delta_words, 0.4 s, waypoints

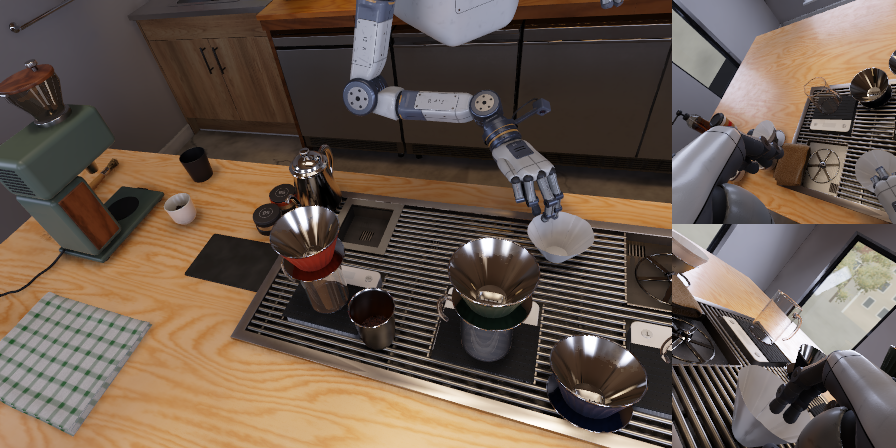R 256 634 605, 12 88 -46, 25 -47 -85, 25, tips 15 27 124, 24 67 126, 6 67 125, -10 41 66, -21 39 60. L 297 284 699, 0 100 0, -38 0 92, 96, tips 15 12 123, 21 -106 124, 4 -106 125, -13 -107 122, -28 -104 102. Camera 702, -14 69 71, 98 20 0

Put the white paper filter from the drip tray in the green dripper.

R right 2 down 19 near 11 tipaway 0 close 17t500508500i500488500m500491500r500500499l500500500 L right 0
